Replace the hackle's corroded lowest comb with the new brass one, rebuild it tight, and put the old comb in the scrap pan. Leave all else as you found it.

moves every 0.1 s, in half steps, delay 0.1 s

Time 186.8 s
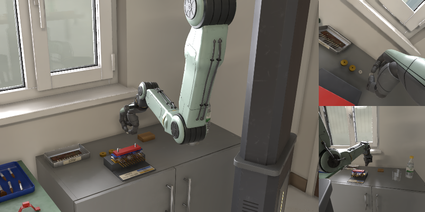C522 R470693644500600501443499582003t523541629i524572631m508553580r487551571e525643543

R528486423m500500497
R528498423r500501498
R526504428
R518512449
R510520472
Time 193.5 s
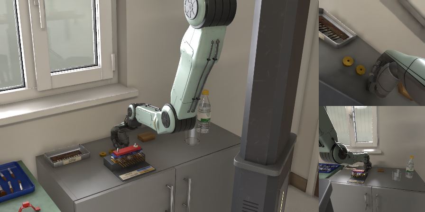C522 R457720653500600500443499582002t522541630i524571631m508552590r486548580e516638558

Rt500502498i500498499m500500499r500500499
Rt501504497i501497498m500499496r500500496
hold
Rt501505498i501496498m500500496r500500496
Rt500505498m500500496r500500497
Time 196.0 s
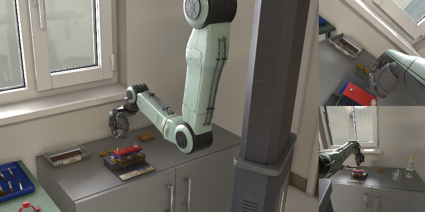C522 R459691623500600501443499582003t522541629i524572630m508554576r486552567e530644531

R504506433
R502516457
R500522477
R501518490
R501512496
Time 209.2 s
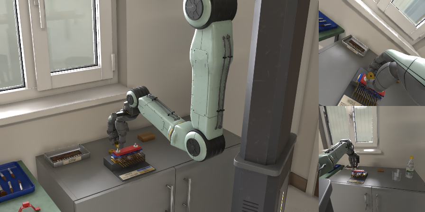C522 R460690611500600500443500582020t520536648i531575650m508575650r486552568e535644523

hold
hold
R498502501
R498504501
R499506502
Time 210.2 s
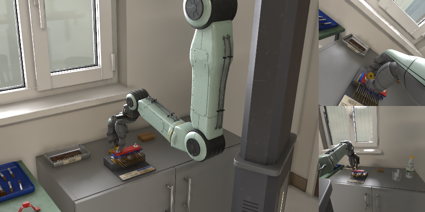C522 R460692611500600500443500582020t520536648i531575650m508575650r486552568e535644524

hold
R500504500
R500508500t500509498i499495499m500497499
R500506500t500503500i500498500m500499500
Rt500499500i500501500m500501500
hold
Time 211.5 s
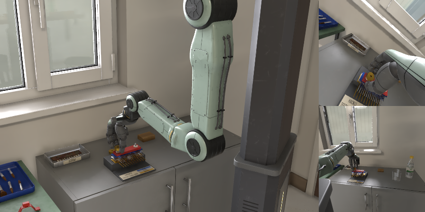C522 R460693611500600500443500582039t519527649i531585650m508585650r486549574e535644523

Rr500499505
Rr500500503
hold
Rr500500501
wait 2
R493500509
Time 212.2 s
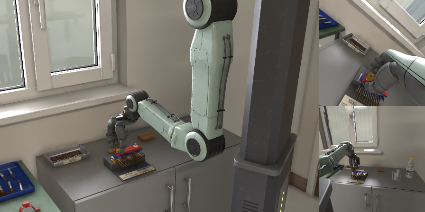C522 R460693611500600500443500582040t519526649i530586650m508586650r486548580e535644523

R485502517
R472502513
R461500506
R463500515t502506500
R471498531t502509499
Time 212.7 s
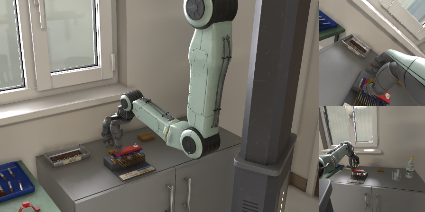C522 R453694614500600499443501582048t521519649i530586650m508586650r486548580e531644529

R491498541t499511499
R511498542t496511499
R533500530t492508499
R545502510t491502499
R542502485t493497500
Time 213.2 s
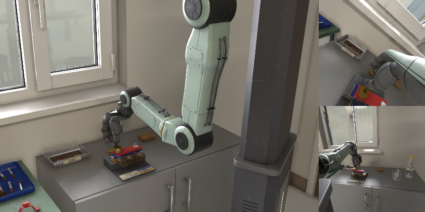C522 R455694622500600500443500582032t521535648i530586650m508586650r486548580e528644533

R528502466t496494501
R507502460t499493501
R488502461t502491501
R468500473t506492501
R457500490t509497501
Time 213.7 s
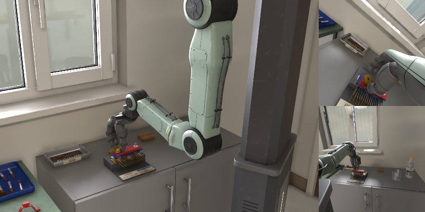C522 R457694614500600500443500582045t512522648i530586650m508586650r486548580e533644526

R459500512t510503501
R469500531t508508500
R488500542t503511499
R511498542t499511499
R531498529t494509499
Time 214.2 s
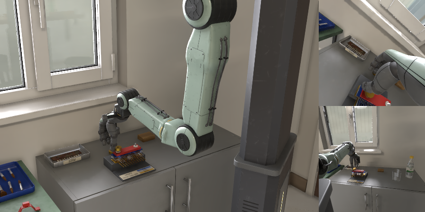C522 R451694620500600500443500582039t529528648i530586650m508586650r486548580e528644533

R543500510t490503500
R541502486t490497500
R531504469t492492501
R509504459t496488502
R489504458t499487502
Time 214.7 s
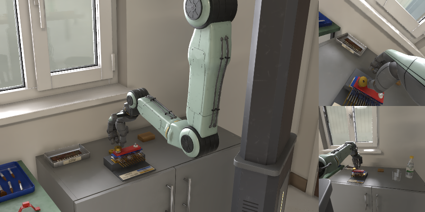C522 R460694618500600500443500582034t512533647i530586650m508586650r486548580e532644527

R469502471t504489502
R458502488t508495501
R459500512t509501501
R469498531t508506500
R489498540t505510499
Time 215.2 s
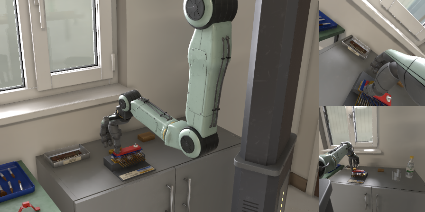C522 R451694616500600499443501582052t522515650i530586650m508586650r486548580e529644530

R511498542t500513499
R531500531t494512499
R544500514t490507499
R544504489t488500500
R534504468t489493501
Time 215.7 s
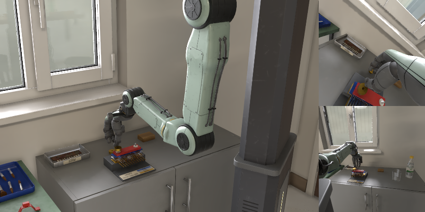C522 R458694622500600500443500582028t522539646i530586650m508586650r486548580e530644530

R510504457t492489502
R487504457t497486502
R469502471t503488502
R458502488t508494501
R459500512t510500501
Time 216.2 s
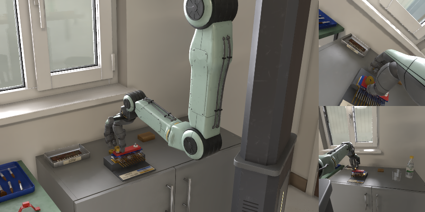C522 R455694613500600500443500582049t512517649i530586650m508586650r486548580e532644527

R471500531t510506500
R489500540t506512500
R507498543t501515499
R511498528t495513499
R508498515t491512499
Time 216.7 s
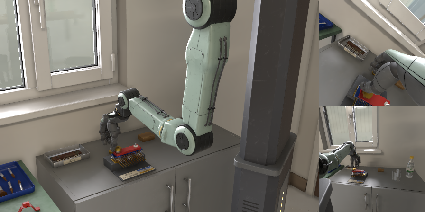C522 R452694621500600499443500582040t529527649i530586650m508586650r486548580e527644533

Rt489506499
Rt491501499
R504502499t492498500
R518500501t497496500
R533500501t499494501
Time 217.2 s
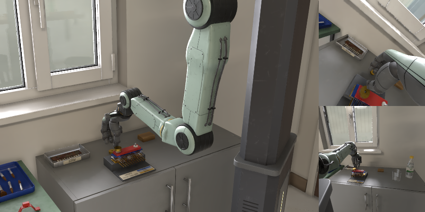C522 R453694622500600500443500582033t517534647i530586650m508586650r486548580e528644533

R535502487t500493501
R527502468t500491501
R509502459t502490501
R488502459t503491502
R468500473t506495501
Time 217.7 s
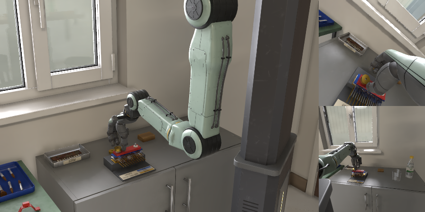C522 R459694615500600500443500582044t514523648i530586650m508586650r486548580e533644526

R457500490t507499501
R461500514t505503500
R473500532t503506500
R491500539t500508499
R512498541t496509499
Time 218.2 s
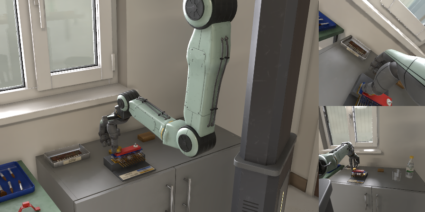C522 R451695618500600499443501582046t528520649i530586650m508586650r486548580e528644532

R531498529t492509499
R543500516t488504500
R538504513t487497500
R526504511t489492501
R524500488t497495500
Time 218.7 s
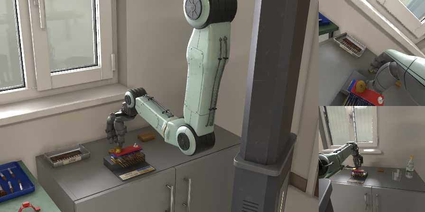C522 R458695624500600500443500582036t518531648i530586650m508586650r486548580e529644532

R526500457t502497501
R510500441t504498500
R490500439
R487500463
hold
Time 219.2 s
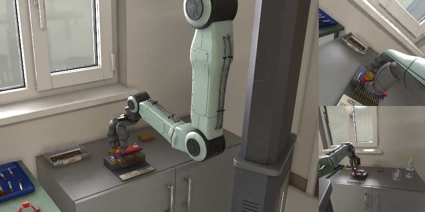C522 R460694611500600500443500582040t519527648i530586650m508586650r486548580e536644523

hold
hold
Rt500501500i500497500m500498500
R501500498t500505500i500494500m500495500
Rt500508500i500491500m500492500
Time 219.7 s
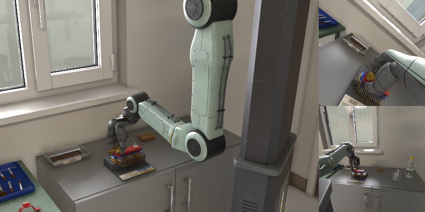C522 R460695611500600500443500582036t519528648i530583650m508584650r486548580e535644523

Rt500510500i500490500m501490500
Rt500510500i500494500m501495500
Rt500503500i500500499m500499500
Ri500496499m500498499
Rt501509497i499491498m499493498r500500497
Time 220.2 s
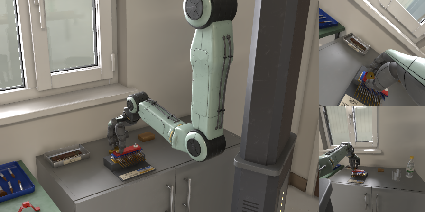C522 R460695611500600500443500582023t519536649i531577650m508578650r486548580e535644523

Rt502517495i498487497m499490496r500500496
Rt502518494i498488496m499490496
R501500498500504500500t502520494i498487496m500490496r500500497
R500500500500522500500r500500497
R500500500500540500500t502519494r500500497
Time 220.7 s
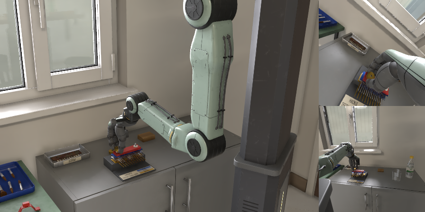C522 R460695611500600500449500586019t519537648i532574650m508575649r486548574e536644523

R498500499500550500500r500501497
R498500499500552500500r500501497
R500500500500554500500
R500500500501558498500t506519494r500501497
R500500500501560498500
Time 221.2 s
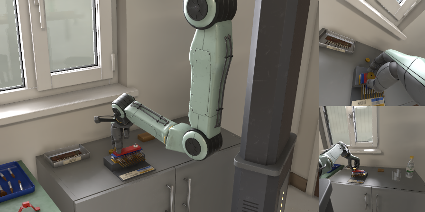C522 R460695611499600500492500600019t517537648i532574650m508575649r486549570e533644526

R500500500500560500500
R500500500498560499500r500502499
R499500502498562499500
R499500502498562499500
R498500499498560499500t507520494
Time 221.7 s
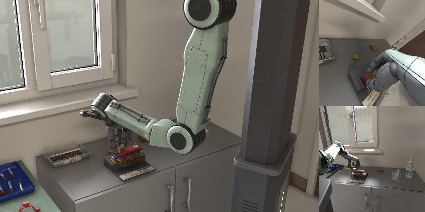C522 R459695611499600500554500584019t517536648i532573650m508575649r486552568e518643536

R500500500501548498500t504511497i498494498m500495498
R500500500501524498500t501501500i500499500m500499500
R500500500498506499500t501499500i500501500m500501500
Ri500501500
Rt501499500i500501500
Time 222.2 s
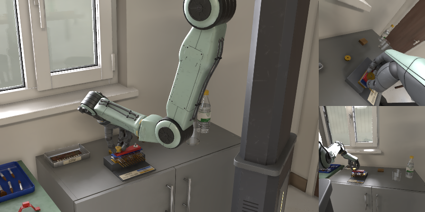C522 R459695611500600500571500570022t516535648i532575650m508577650r486552568e512641540

Ri500501500m500501500
Rt501496500i499504500m500505500
Rt502492500i499510499m500508500r500498505
Rt503494500i499509499m500506500r500497508
Rt502498500i499505500r500497508
Ri499500500r500499506
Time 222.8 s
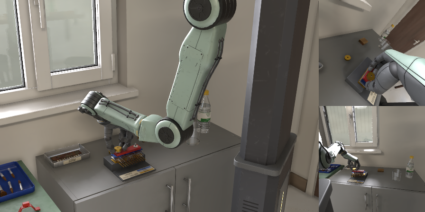C522 R459695611500600500571500570038t519527648i531585650m508584650r486549574e512641540

Rr500500504
Ri500499500
hold
hold
R499486502t500498500i500502500m500502500
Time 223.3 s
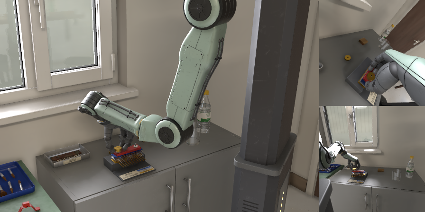C522 R459695611500600500571500570037t519528648i531584650m508584650r486549579e512641540

R498470506
R496462515500494500500
R494462523500488500500
R490476530500478500500
R489490532500468500500
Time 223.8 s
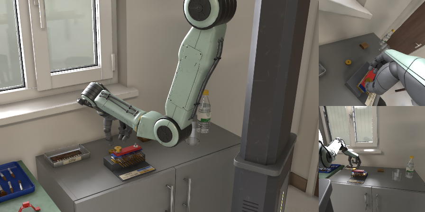C522 R458686616500600500564500577040t519526648i531586650m508586650r486549579e511641541

R492496529500464500500
R493498525502464501500
R494500521502464501500
R494502521502464501500
R494500521499466502500
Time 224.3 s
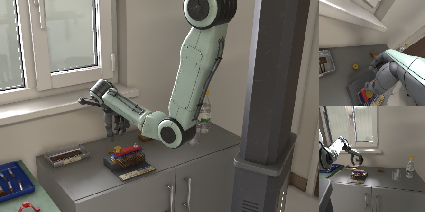C522 R456686624501600500533500594041t519526648i531586650m508586650r486549579e515642540

R495502519499466502500
R495504517502464501500
R495506517502464501500
R495514519502466501500
R495522519500466500500
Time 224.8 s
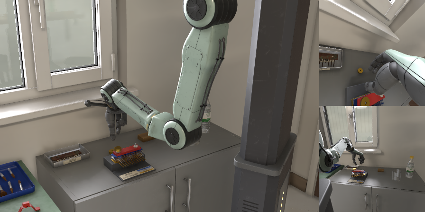C522 R454688629501600500500500600041t519526648i531586650m508586650r486549579e519643539

R495526519499464502500
R494526521501464502500
R495528519500466500500
R494528521500466500500
R493532525499464502500
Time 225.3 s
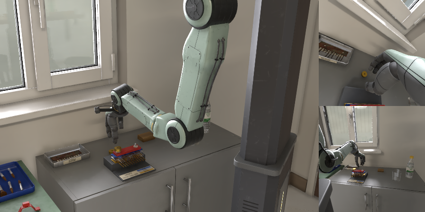C522 R452695635501600500466501594041t519526648i531586650m508586650r486549579e521642542

R492538529499466502500
R491546533502470501500
R491554533502476501500
R493548525499486502500
R496536513
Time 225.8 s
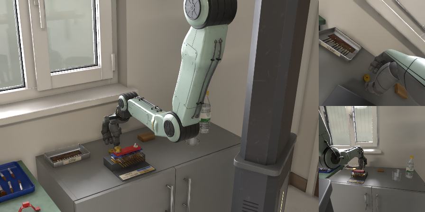C522 R450708643500600499443501582041t519526648i531586650m508586650r486549579e518640550

R498518506
hold
hold
hold
R501506498
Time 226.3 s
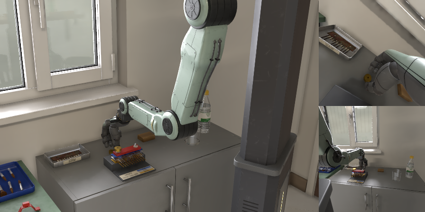C522 R450710644500600500443500582041t519526648i531586650m508586650r486549579e517640551

R501512498
R501518498
R498518499
R500516500
R500512500
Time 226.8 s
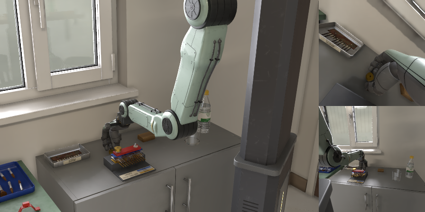C522 R450715644500600500443500582041t519526648i531586650m508586650r486549579e517640551

hold
hold
Rt501501500i500499500m500498500
Rt501505500i500495500m500495500
Rt500508500i500492500m500492500
Rt500510500i500489500m500490500
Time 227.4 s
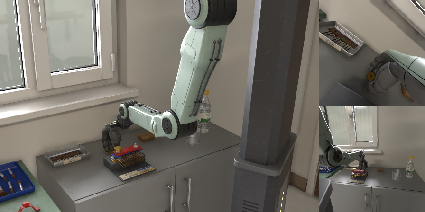C522 R450715644500600500443500582032t520531648i531581650m508581650r486549579e517640551

Rt500509500i500495500m500495500
Rt500499501i500495500
Rt500501499i500499499m500498499
R500502500t501505498i499496499m500495498r500500498
Rt501512496i499496498m500494497r500500496
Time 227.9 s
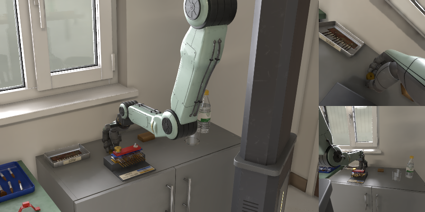C522 R450715644500600500443500582023t519534648i531575650m508576650r486549579e517640551

Rt501512497
Ri499495498m499494498r500500497
Rr500500497
Ri500495499r500500497
Rm500494498r500501497
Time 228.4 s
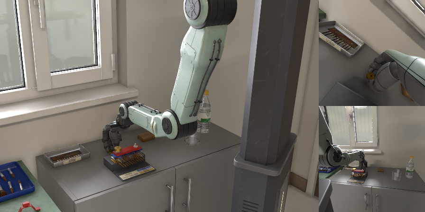C522 R450715644500600500443500582021t520535648i530575649m508576649r486549573e517640551

Rr500501497
hold
R500496500r500501497
R500490500
R500484500
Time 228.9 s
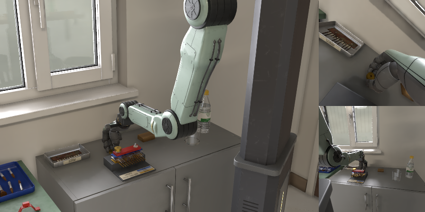C522 R450714644500600500443500582021t520535648i531575649m508576650r486551569e517640551

R500480500
R501474498
R505468497
R510458492
R518448486
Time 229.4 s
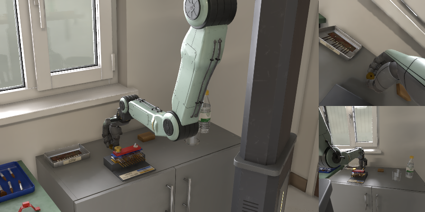C522 R451706643500600500443500582021t520535648i531575649m508576650r486551568e519641549

R529436477
R542430468i499495499r500501499
R549434466
R549444464
R552462461501498498500
